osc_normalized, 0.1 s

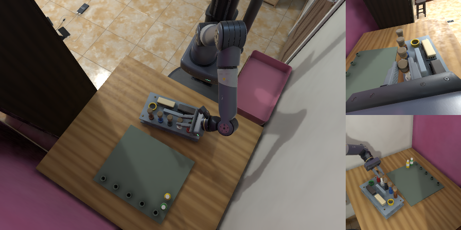R 520 67 176, 12 -86 -50, -99 -15 1, 26. Base. Camera 824 168 1116, -31 -14 -94, -44 90 1

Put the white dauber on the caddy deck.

[-0.001, -0.002, -0.016, 0.000, 0.000, 0.000, 0.63, 0.000, 0.000, 0.000]
